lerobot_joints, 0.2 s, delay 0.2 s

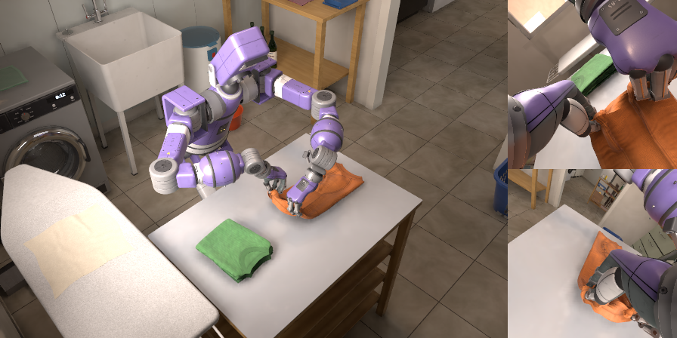R joints 120 56 -89 121 98 -57 -18, 432 -91 893, -1 -5 -100, 18 98 -5, 1, tips 14 36 125, 20 52 126, 2 52 126, -13 47 122. L joints 122 11 -93 66 119 -57 -48, 558 -107 892, 0 -5 -100, 7 100 -5, 4, tips 15 -33 125, 21 -53 126, 7 -52 127, -13 -47 121. Torso joints 339. Base. Camera 1299 -953 2102, -56 49 -67, 69 73 -3
{"right_j1.pos": 119.7, "right_j2.pos": 56.1, "right_j3.pos": -88.5, "right_j4.pos": 120.8, "right_j5.pos": 98.0, "right_j6.pos": -57.1, "right_j7.pos": -17.6, "right_grip.pos": 2, "right_thumb_x.pos": 14.3, "right_thumb_y.pos": 35.6, "right_thumb_z.pos": 124.8, "right_index_x.pos": 19.9, "right_index_y.pos": 52.0, "right_index_z.pos": 125.8, "right_middle_x.pos": 2.0, "right_middle_y.pos": 52.2, "right_middle_z.pos": 125.6, "right_ring_x.pos": -12.9, "right_ring_y.pos": 47.4, "right_ring_z.pos": 121.9, "left_j1.pos": 121.8, "left_j2.pos": 11.3, "left_j3.pos": -93.0, "left_j4.pos": 66.5, "left_j5.pos": 119.2, "left_j6.pos": -57.3, "left_j7.pos": -48.4, "left_grip.pos": 4, "left_thumb_x.pos": 15.2, "left_thumb_y.pos": -33.5, "left_thumb_z.pos": 124.8, "left_index_x.pos": 21.1, "left_index_y.pos": -53.1, "left_index_z.pos": 126.4, "left_middle_x.pos": 6.7, "left_middle_y.pos": -51.9, "left_middle_z.pos": 126.6, "left_ring_x.pos": -12.9, "left_ring_y.pos": -47.0, "left_ring_z.pos": 121.4, "t1.pos": 338.7, "forward.pos": 0.0, "left.pos": 0.0, "turn_left.pos": 0.0}

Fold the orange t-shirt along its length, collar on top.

{"right_j1.pos": 121.3, "right_j2.pos": 54.2, "right_j3.pos": -87.7, "right_j4.pos": 120.6, "right_j5.pos": 98.3, "right_j6.pos": -58.7, "right_j7.pos": -15.3, "right_grip.pos": 0, "right_thumb_x.pos": 19.5, "right_thumb_y.pos": 73.6, "right_thumb_z.pos": 105.8, "right_index_x.pos": 19.4, "right_index_y.pos": 30.7, "right_index_z.pos": 115.6, "right_middle_x.pos": 5.2, "right_middle_y.pos": 40.9, "right_middle_z.pos": 120.1, "right_ring_x.pos": -12.0, "right_ring_y.pos": 47.2, "right_ring_z.pos": 121.6, "left_j1.pos": 122.2, "left_j2.pos": 13.4, "left_j3.pos": -91.6, "left_j4.pos": 67.8, "left_j5.pos": 119.8, "left_j6.pos": -58.3, "left_j7.pos": -48.8, "left_grip.pos": 0, "left_thumb_x.pos": 19.3, "left_thumb_y.pos": -71.3, "left_thumb_z.pos": 106.3, "left_index_x.pos": 18.8, "left_index_y.pos": -28.0, "left_index_z.pos": 114.0, "left_middle_x.pos": 4.7, "left_middle_y.pos": -38.1, "left_middle_z.pos": 119.2, "left_ring_x.pos": -12.9, "left_ring_y.pos": -47.0, "left_ring_z.pos": 121.4, "t1.pos": 338.7, "forward.pos": 0.0, "left.pos": 0.0, "turn_left.pos": 0.0}
